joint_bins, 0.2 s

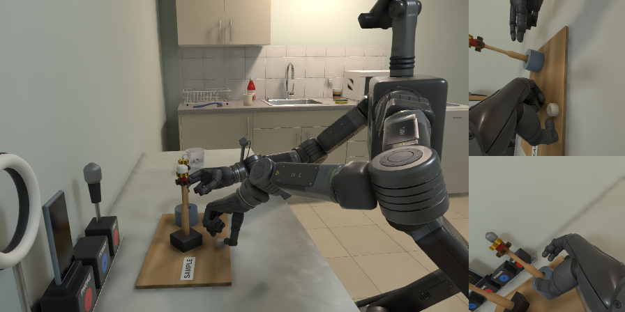R joints 50 -3 -66 72 -12 -24 136, 556 250 94, 16 96 -21, 99 -16 0, 42, tips 15 18 124, 24 75 125, 6 75 125, -10 40 67, -22 39 60. L joints 12 82 -28 122 37 -45 17, 429 397 23, 22 36 -91, -87 49 -2, 22, tips 17 -21 106, 17 -73 108, 6 -44 74, -10 -40 67, -22 -39 60. Torso joints 269. Base. Camera 146 1078 453, 32 -91 -27, -95 -33 -1

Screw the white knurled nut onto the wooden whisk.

128 128 128 128 128 128 128 112 128 128 128 128 128 128 128 128 128 128 128 128 128 128 128 126 124 126 126 123 129 129 58 128 128 128 128 128 128 128 128 128 128 128 128 128 128 128 128 128 128 128
